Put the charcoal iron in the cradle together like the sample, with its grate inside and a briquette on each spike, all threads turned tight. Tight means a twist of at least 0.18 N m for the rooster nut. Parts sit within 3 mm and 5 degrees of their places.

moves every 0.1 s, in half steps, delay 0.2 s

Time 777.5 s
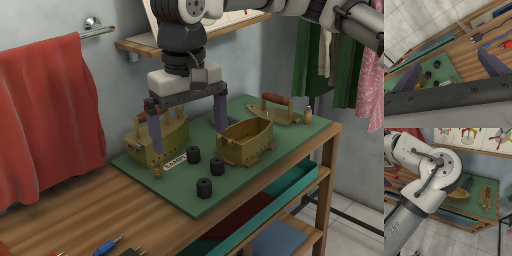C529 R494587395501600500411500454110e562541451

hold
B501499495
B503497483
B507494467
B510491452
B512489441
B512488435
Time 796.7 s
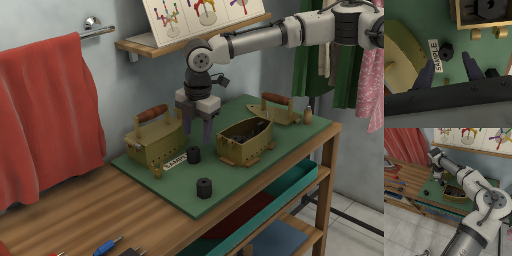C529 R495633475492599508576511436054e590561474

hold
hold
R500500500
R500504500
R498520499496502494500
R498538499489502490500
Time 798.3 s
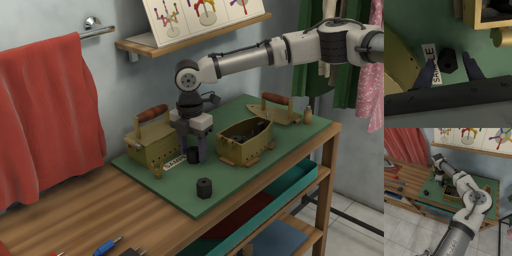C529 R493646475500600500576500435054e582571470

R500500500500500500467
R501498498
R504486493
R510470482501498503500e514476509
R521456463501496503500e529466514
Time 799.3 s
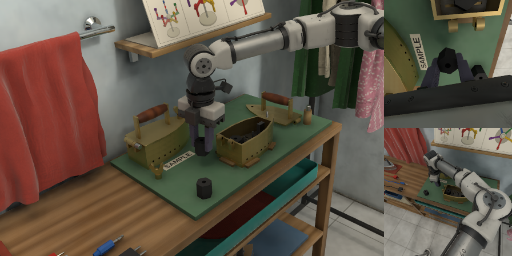C529 R501631464497600503578504438032e590563474

R574466557497498497500
R581496566498498495500e575496515
R579518561498498495500e570500511
R568528549
R552528533499498497500
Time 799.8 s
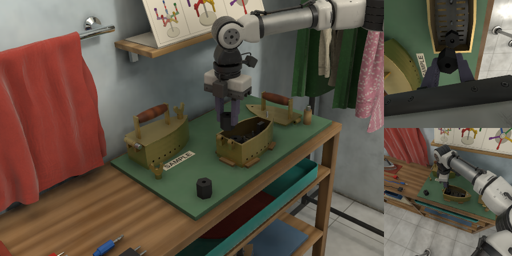C529 R519621475498600501580502439032e608556478

R535520521
R518510510501500498500
hold
hold
hold
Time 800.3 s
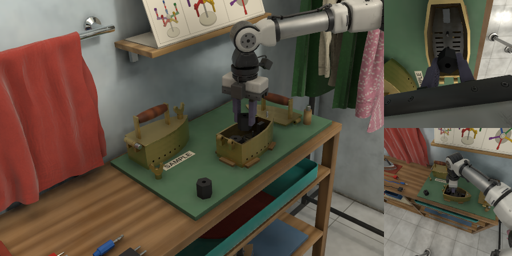C529 R529627482500600500580500440032e619558479

R500516500
R500532500
R498534499498504499500
R496526499500508500500e494508500
R498526499500512500500e494506500
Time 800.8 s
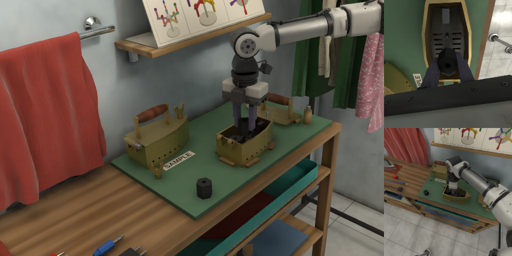C529 R529630482500600500580500440032e619560480

R500530500500514500500
R498530499500514500500
R498528499500512500500
R500516500500508500500
hold
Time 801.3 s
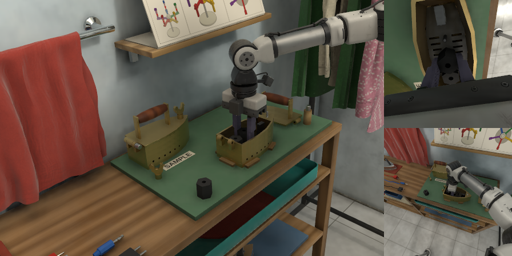C529 R529639481500600500573500431032e617564480

hold
R500500500500500500510
R500500500500500500508
hold
hold
R501496498
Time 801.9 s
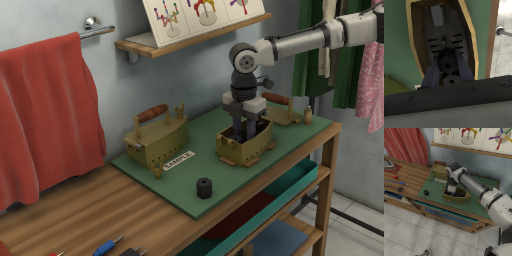C529 R529640481500600500571500429039e617565480

R501476498
R499456497
R494448492500496500500e498468499
R488452481500492500500
R471462454500486500500
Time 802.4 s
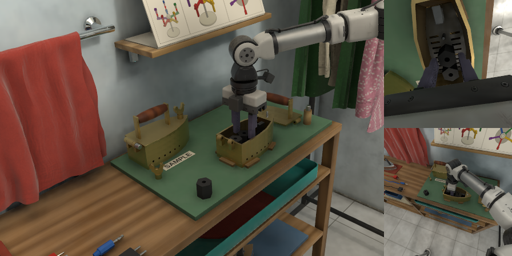C529 R529634481500600500571500430040e618563480

R455472428500478500514
R443488408500470500500e433496492
R436502398500462500500e420502487
R432522396498460499500e414512481
R433538401500464500500e415520477
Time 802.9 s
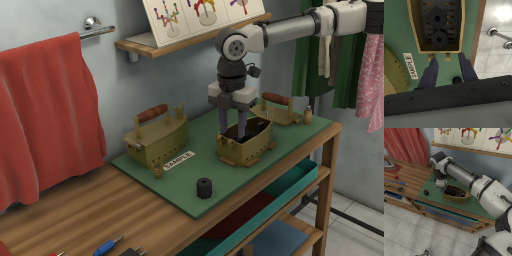C529 R518626464500600500583500445040e608558479

R437542413500472500500e420526475
R445534426499480502500e430520476
R460528444499488502500
R474520464500494500500
R485508482
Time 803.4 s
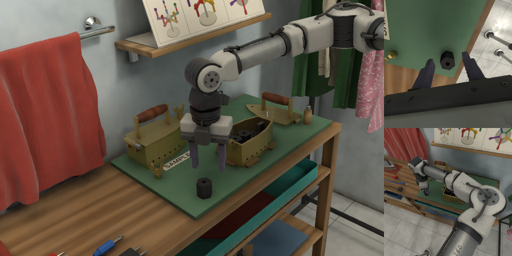C529 R501635441500600500595500469054e586563473

hold
hold
hold
R501520498
R501540496
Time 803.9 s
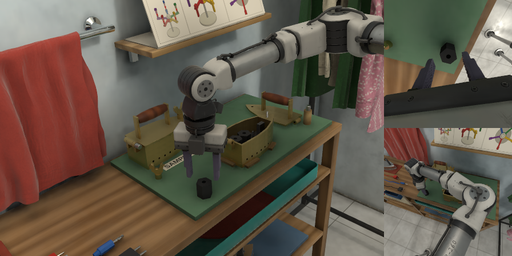C529 R499637438500600500596500471054e581564470

R501544498
R500536500499500502460
R500522500499500502460
R500506500500500500460
R500500500
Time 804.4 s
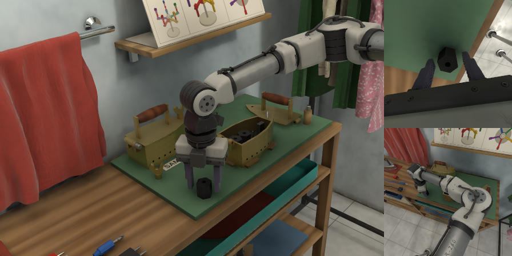C529 R499646437500600499596500471054e581569470

R500500500500500500460e496494499
R500500500500500500467e498494499
R501496503e500496500
R508478507500502500500e509488505
R518456517502504501500e523474514
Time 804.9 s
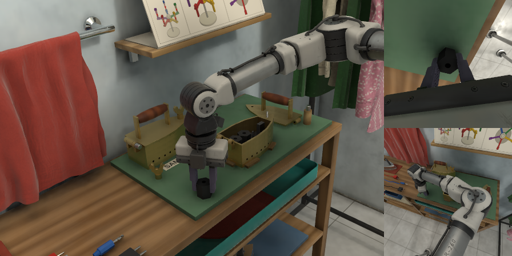C529 R499646437500600500596500471032e581569470

R534438535502506501500e543462523
R551428555500510500500e565458526
R560424571498512499500e579454527
R564432577499514497500
R563442587501518498500
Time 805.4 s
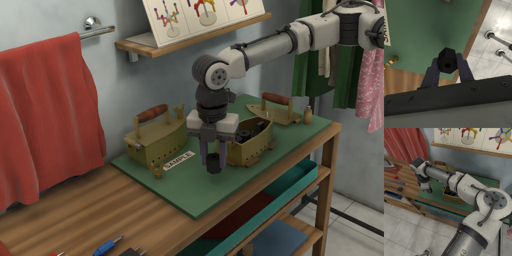C529 R507632446499600500594501465032e590562474

R563460594500520500500
R564486602500520500500e578490512
R562506604500520500500e573496508
R558522596500518500500e564508505
R554528584500514500500e550514502
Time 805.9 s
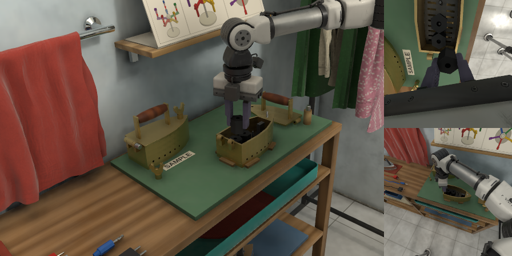C529 R525621471500600500586500450032e612555479

R542522563501510498500
R528514541501508498500
R514508520
hold
hold
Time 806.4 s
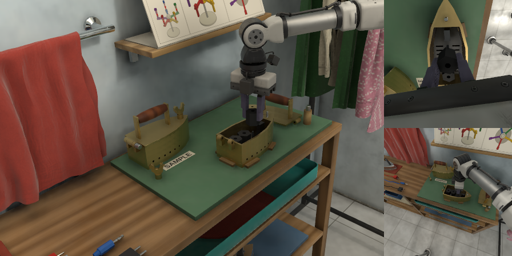C529 R536627488500600500580500440032e625558479

hold
R500516500
R500530500501502503500
R498532499501506503500
R496526499500508500500
R496526499500510500500
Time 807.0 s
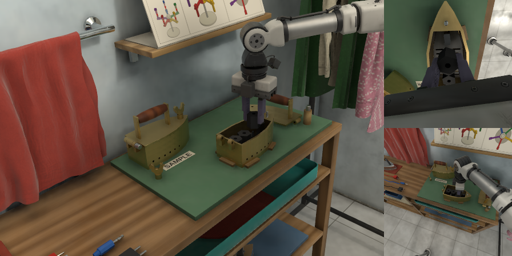C529 R536630488500600500580500440032e625560480

R499530497500512500500
R500532500500514500500
R499528502500514500500e497508503
R500516500
hold
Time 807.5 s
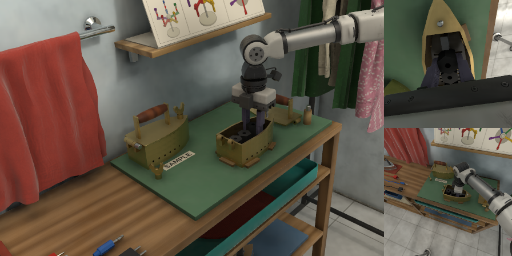C529 R536638488500600500574500432032e624565480

hold
hold
R500500500500500500510
R500500500500500500508
hold
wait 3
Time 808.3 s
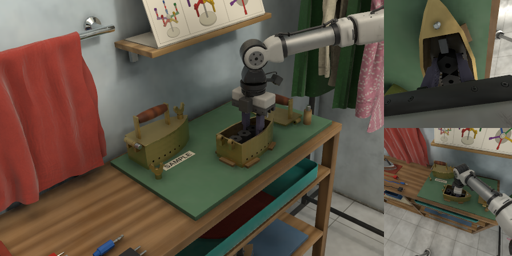C529 R536640488500600500571500430037e624565480

R500486500
R500462500
R503434503503494499500
R506414506506482496500e501448498
R514396515509468492516e504430495
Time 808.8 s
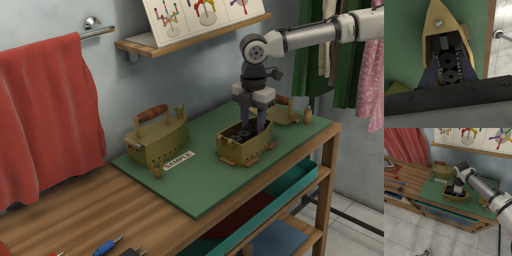C529 R536635488500600500572500430040e624563480

R524384527511458491500e511426491
R541382541516452491500e532430488
R555392555518450491500e548440485
R564422566517446493500e561456483
R564464573519440494500e569478484
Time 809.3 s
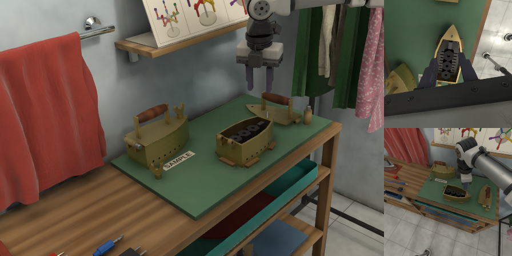C529 R543606495504599512591501459044e628546478

R556512576525434496500
R549556580528428499500
R538586581528426503500e578558489
R528598579527428507500e575570485
R518594572525436508500e562574485
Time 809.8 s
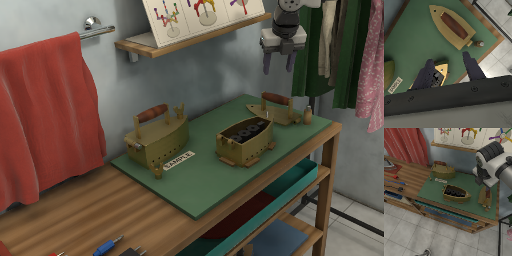C529 R558606515494594532598501518056e647544474

R510582563520444511500e549570485
R507562549516456510500
R504542533512468508500
R500524517506480506500
hold
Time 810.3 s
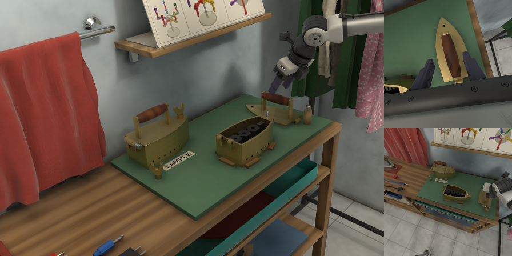C529 R562627531468586540577500564056e661562470

R499502502
hold
hold
R494512506498502499500
R487526513499502497500
R485534514499502497500
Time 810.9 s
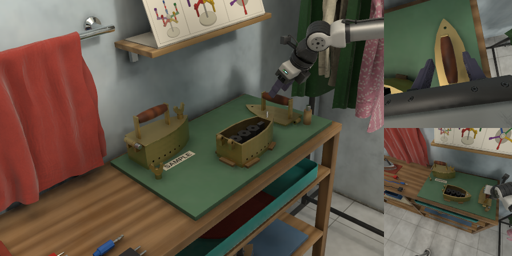C529 R562629533463585539573500568056e663565470

R485532514
R489528513
R490522509500500500460
R496512507500500500460
R497504501500500500460
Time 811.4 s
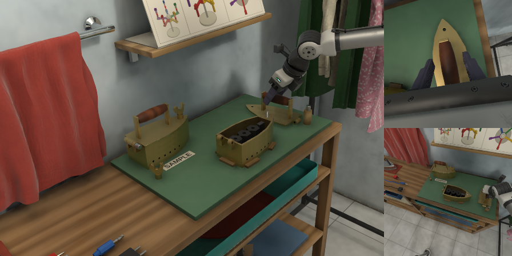C529 R558637537465585538574500567056e657569472

R500500500500500500460
R500500500500500500462
hold
R500496500500502500500
R501476498500510500500
R501450498499518502500
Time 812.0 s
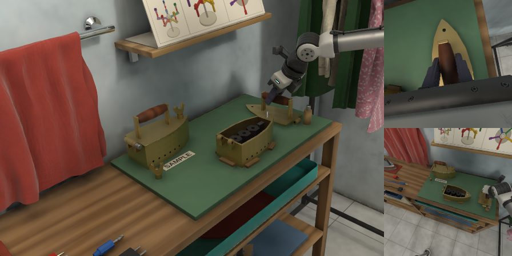C529 R558638537465585538574500567029e656570472

R498418495501530504500e499452504
R500398487500540506500
R494394479500542506500
R490396473501538504500
R485402463499534504500
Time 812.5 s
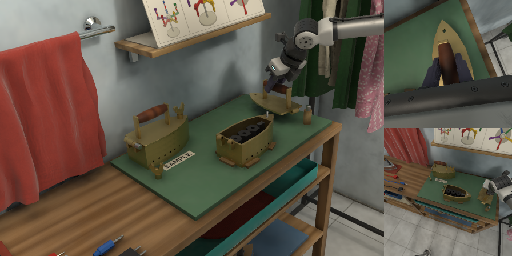C529 R558625536472585545587502550029e656563473

R481404456499532504500e473444504
R477410450501528504500e472446503
R471416443501526504500e468446502
R464426437501526504500e457448502
R458436431501526503500e446456505
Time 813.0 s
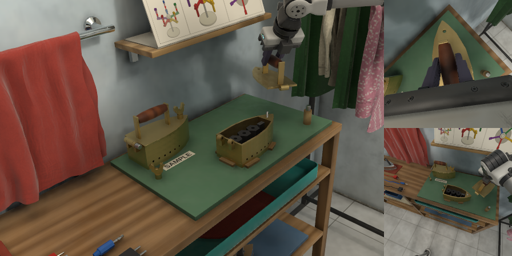C529 R555602528483584551597505522029e650549474

R451462428501530504500e430468508
R444490430502538505500e414480511
R447526438502548505500e401498512
R456552445502554507500e399518512
R468570447504558508500e402536509
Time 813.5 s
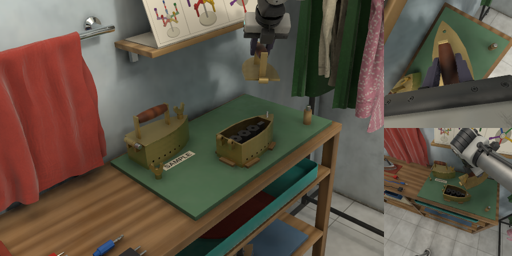C529 R544588511495584555600509496029e634539476

R473572444504560506500e407522500
R478564440504556506500e406500489
R484550442505550504500e419484483
R491536452505538504500e441490486
R495522466503526503500e462494489
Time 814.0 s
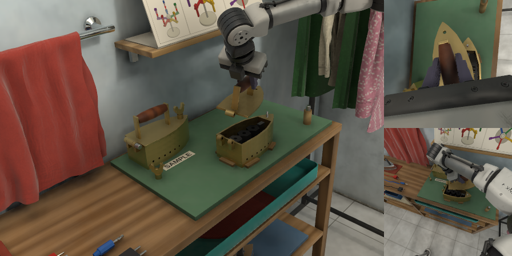C529 R533607494523581553581514443029e608544476

R498508482501514503500e481494494
Re492496497
hold
hold
R512506489506504496500e491500497
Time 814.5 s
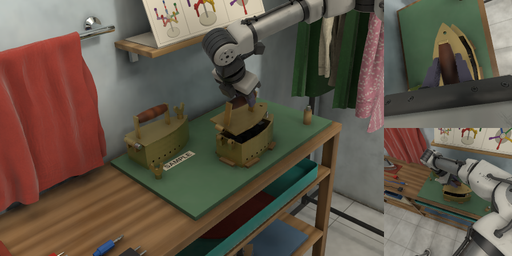C529 R532613487533580550567517428029e598542474

R521516482511506491500e480490491
R518512483511500493500e485476488
R510500491503496497500e494476492
R499498497491498490500e486492493
R492500506483502482500
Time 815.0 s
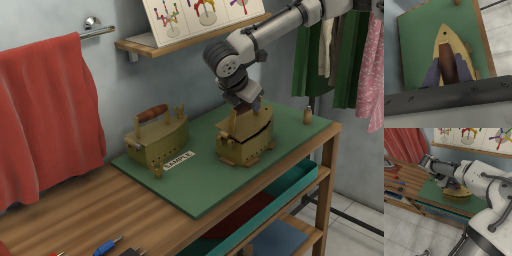C529 R535616485537576554567519428029e596540473

R492500504488502485500
R496496501
hold
hold
R497496501498502493500
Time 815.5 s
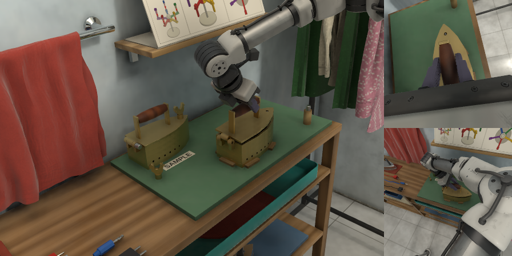C529 R534617485544576547568506427029e592541472

R495496502496502488500
R497502503494500494500
R499508502495500502500
R502512501496500507500
R502514501496500507500
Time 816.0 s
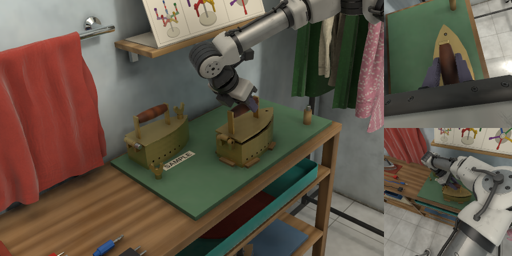C529 R533617486549575545567500426029e589543471

R500508500497500503500
hold
hold
R498496499500500500500
hold
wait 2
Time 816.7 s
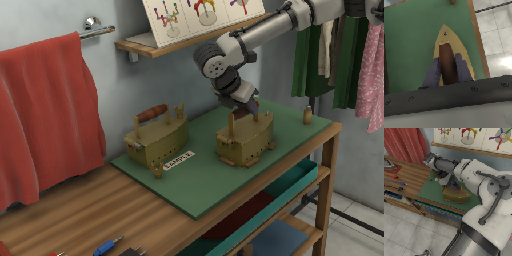C529 R534620486545578543567501426029e591544472

hold
hold
hold
hold
R500500500500500500515
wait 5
R499496497
R491484489498500499500
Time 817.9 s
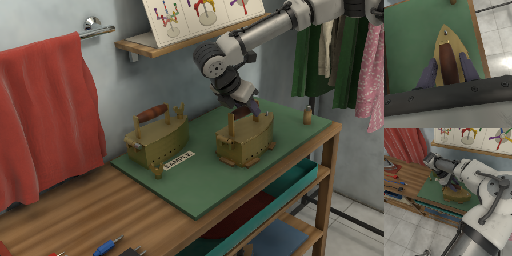C529 R534620486545578543567501426044e591544472

R486472485497504503500
R494466494492514510500
R514466509485526518500
R536466529480536529500e580488521
R552468545477546536492e612492524
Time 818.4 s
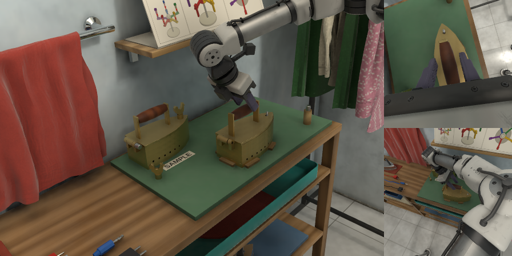C529 R532614485544582536562501422044e592543472

R570476556478554545500e640504523
R579488559482560553500e664522516
R584506556487564557500e677536502
R585522554493564559500e679548483
R586540553500566557500e675560465
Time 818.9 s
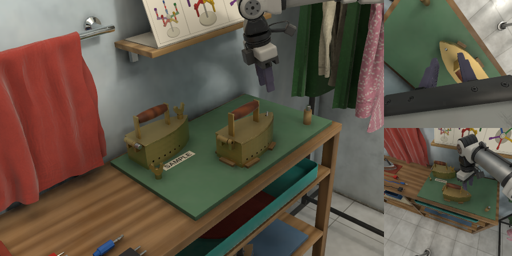C529 R549608497515599505518502402036e623543477

R586550553506566555500
R584558550512562553500
R581560547517558548500
R569554540519552538500e599572426
R552542535517544529500e567554440
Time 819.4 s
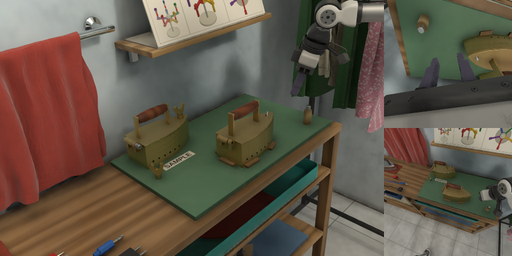C529 R572620511468594515459501409036e668560467

R536528525514532520500
R522518516510522514500
R510506508
R504502501502504501500
hold
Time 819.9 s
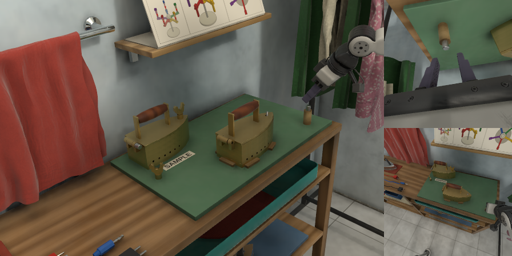C529 R582629518458582539432499427036e686575452

R500502500500500500500
hold
R500504500
R495520502
R492534504
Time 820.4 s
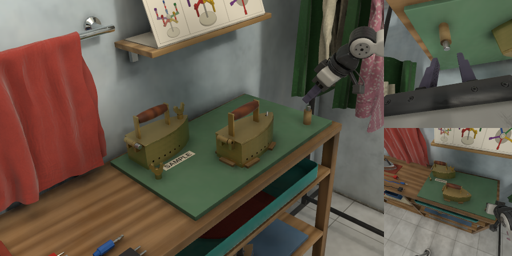C529 R582629518458582539432500427036e686576451

R495538502
R498530499500498500464
R500516500
hold
hold
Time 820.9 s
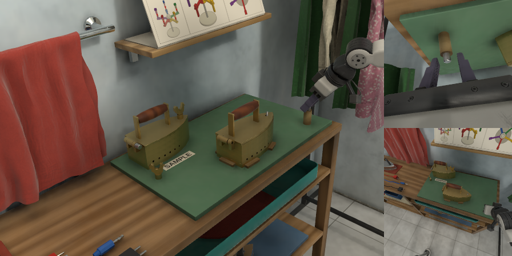C529 R581637518458582539432500426036e685581452

hold
hold
hold
hold
R500496500
R500476500e501478504
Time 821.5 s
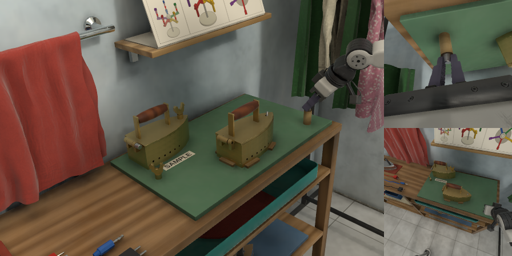C529 R581637518458582539432500426013e685581451

R501454498
R499440497501498498500
R495444496499492496500
R486462487493472489500
R479480476490452480500
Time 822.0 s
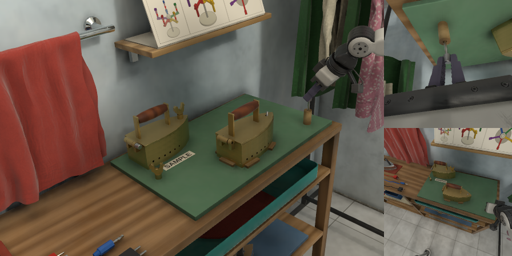C529 R581627518458582538433500426013e685575452

R474494464491440471500
R474500457492434468500
R476506454495430466500
R479510450499430466500
R482516447503432467500e448462533
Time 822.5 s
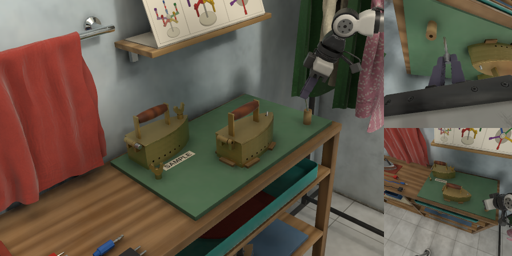C529 R576623510465593512477504403013e677565460

R483518445507432467500e450458529
R483520445513432468500e449466527
R482522443517432470500e447472524
R480522440520432471500e444472523
R478524440522432474500e442472520
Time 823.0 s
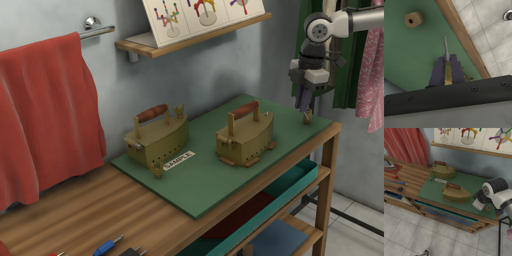C529 R571628495491600504541508409013e663557469

R476524439525432477500
R475526438528432480500
R471526437531432483500
R467526436532434486500
R461524434535434491500e419488514
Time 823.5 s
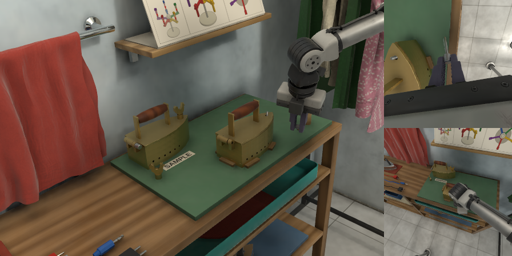C529 R564635479504596527589509454013e648550475

R457520434535434495500
R451514434537434498500
R443510438538436500500
R433502443538436507500
R426490449537438510500
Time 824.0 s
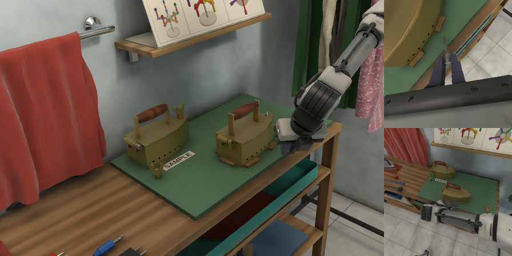C529 R552640462485582555598507517013e627548478

R421476465534446512500e427488490
R424468480530456512500e443476487
R441468494522468510500e468476489
R459474503513482506500
R479486506506492502500
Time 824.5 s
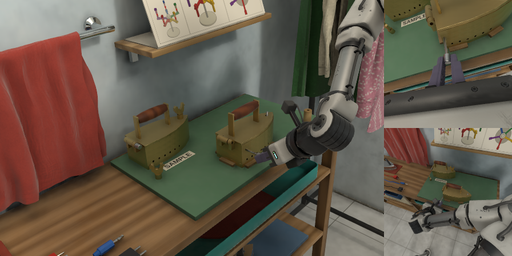C529 R533635452449561561578501563013e605547477

R495496502
hold
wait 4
R502500501
hold
hold
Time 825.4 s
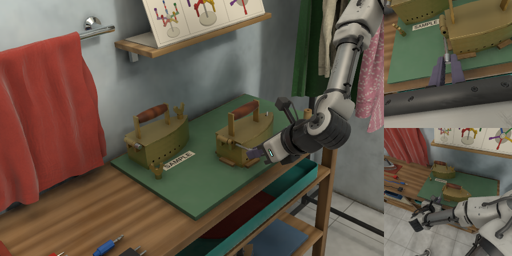C529 R529633453445558561574500567013e604544476

hold
R497502501
R496502505502500501500
R493502508
R492502510
R492502510
